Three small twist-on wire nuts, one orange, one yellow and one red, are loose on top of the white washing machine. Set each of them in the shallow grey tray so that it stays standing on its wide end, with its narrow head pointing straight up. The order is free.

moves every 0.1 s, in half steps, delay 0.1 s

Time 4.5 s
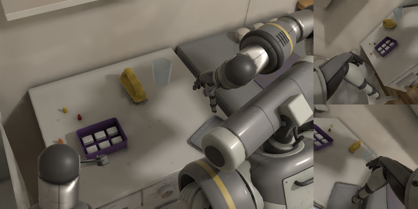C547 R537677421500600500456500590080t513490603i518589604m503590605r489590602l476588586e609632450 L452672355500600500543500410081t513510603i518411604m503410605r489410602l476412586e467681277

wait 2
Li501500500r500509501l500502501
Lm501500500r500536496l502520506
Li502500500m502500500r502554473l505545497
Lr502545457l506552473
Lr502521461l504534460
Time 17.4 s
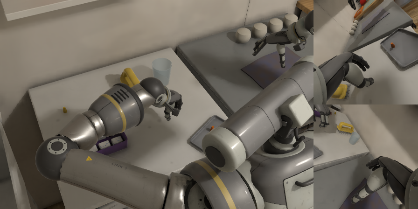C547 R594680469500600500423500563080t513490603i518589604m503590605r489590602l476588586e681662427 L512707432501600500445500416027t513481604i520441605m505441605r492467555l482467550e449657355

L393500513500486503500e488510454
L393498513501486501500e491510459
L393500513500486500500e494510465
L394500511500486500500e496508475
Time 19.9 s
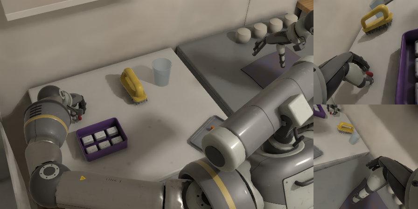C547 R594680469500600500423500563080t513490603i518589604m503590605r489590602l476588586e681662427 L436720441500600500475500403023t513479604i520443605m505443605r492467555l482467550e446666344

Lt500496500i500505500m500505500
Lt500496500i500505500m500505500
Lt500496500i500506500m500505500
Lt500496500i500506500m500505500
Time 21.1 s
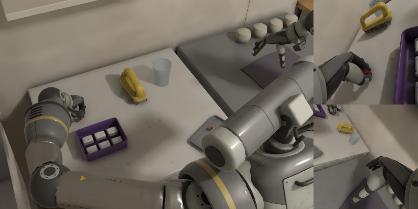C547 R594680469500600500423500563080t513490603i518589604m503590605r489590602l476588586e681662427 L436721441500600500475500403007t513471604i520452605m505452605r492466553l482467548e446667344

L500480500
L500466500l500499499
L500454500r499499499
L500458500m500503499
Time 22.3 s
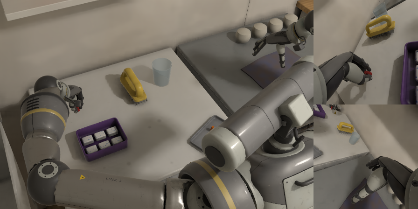C547 R594680469500600500423500563080t513490603i518589604m503590605r489590602l476588586e681662427 L437710441500600500475500403007t513472605i520453605m505452605r491465549l482466545e446662344

L566484485500520500500r500499499l501500499
L588490481500520500500t501492498
L602496478500522500500
L605498478500522500500
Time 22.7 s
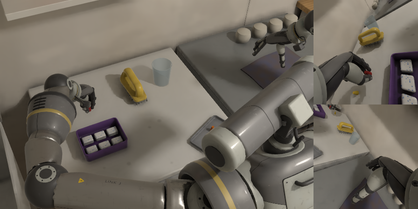C547 R594680469500600500423500563080t513490603i518589604m503590605r489590602l476588586e681662427 L449707438500600500462500407007t513472604i520453605m505452605r492464549l482466544e445661340

L607500476500522500500e498502490
L607500476499524499500e498506496
L607500476499526499500
L608498478500526500500
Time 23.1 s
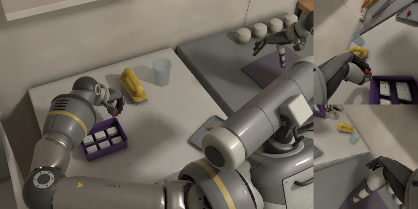C547 R594680469500600500423500563080t513490603i518589604m503590605r489590602l476588586e681662427 L472707433500600500447500415006t513471604i520452605m505452605r492464549l482466544e445661338

L607500476500524500500
L605502478499524499500
L605500478499524499500
L607500476501524499500
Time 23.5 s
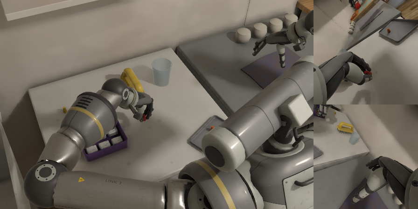C547 R594680469500600500423500563080t513490603i518589604m503590605r489590602l476588586e681662427 L495707428500600500433500426006t513471604i520452605m505452605r492464549l482466544e446659342

L608500478501526499500e509496546
L607500476500526500500e513496556
L607502476499524499500
L605504478500522500500
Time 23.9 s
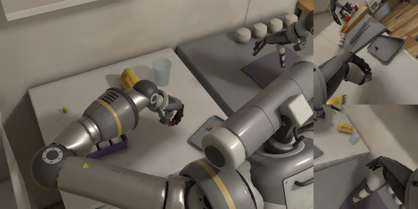C547 R594680469500600500423500563080t513490603i518589604m503590605r489590602l476588586e681662427 L518707423500600500420500440006t513471604i520452605m505452605r492464549l482466544e448657352

L601512479500522500500
L591518481500522500500e527500571
L563526485499514499500
L535528492500506497500
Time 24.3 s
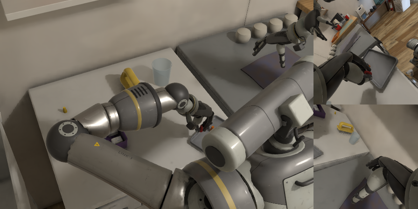C547 R594680469500600500423500563080t513490603i518589604m503590605r489590602l476588586e681662427 L539709418499600500411499454006t513471604i520452605m505452605r492464549l482466544e453655367

L514518497501502499500
hold
hold
hold
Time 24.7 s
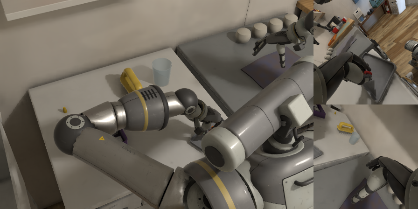C547 R594680469500600500423500563080t513490603i518589604m503590605r489590602l476588586e681662427 L544713417500600500410500457006t513471604i520452605m505452605r492464549l482466544e455657371

hold
L500514500
L500528500
L499532501
L499528501t501494498i499503499
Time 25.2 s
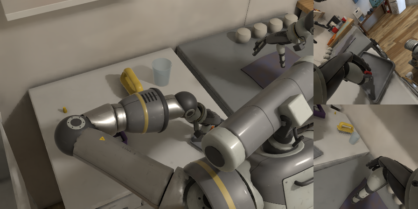C547 R594680469500600500423500563080t513490603i518589604m503590605r489590602l476588586e681662427 L544717417500600500410500457006t513471604i520452605m505452605r492464549l482466544e455658371

L500518500t500498500i500501500m500501500
L500508500t500501500i500499500m500499500
hold
Lt500501500i500499500m500499500
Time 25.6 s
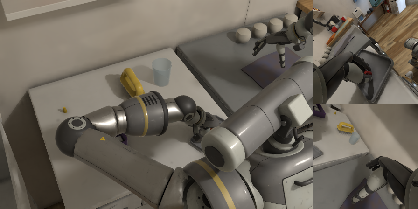C547 R594680469500600500423500563080t513490603i518589604m503590605r489590602l476588586e681662427 L544720417500600500410500457009t513473605i520451606m505451605r492464549l482466544e455660372

Li500499500m500499500
Lt500503500i500497500m500496500
Lt500506500i500493500m500492500r500500501l500500501
Lt500507500i500491500m500491500r500501504l500502502
